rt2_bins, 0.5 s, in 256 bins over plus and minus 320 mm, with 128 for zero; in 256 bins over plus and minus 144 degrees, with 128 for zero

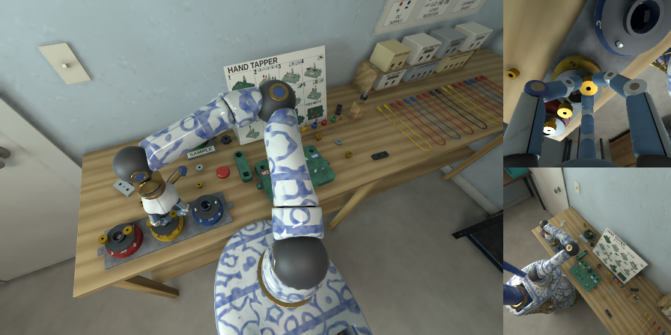R 328 249 81, 1 0 -100, -99 -11 -1, 18, tips 0 -15 145, 17 6 145, -15 9 144. Base. Head -22 55. Camera 8 124 676, 53 -21 -82, -37 -93 0

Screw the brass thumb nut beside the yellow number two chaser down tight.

0 128 127 128 128 128 73 249 128 128 128 127 129 128 128 128 128 128 128 128 128 128
